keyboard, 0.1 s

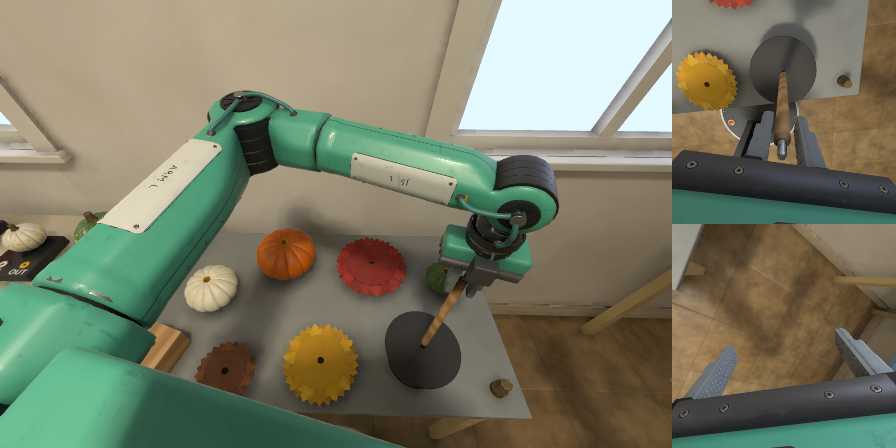R 621 492 154, 30 93 22, 71 -37 60, 110. L 214 413 245, 0 100 0, 95 0 -32, 24. Base. Camera 792, 0 72 69, 100 0 0

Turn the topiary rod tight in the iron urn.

-
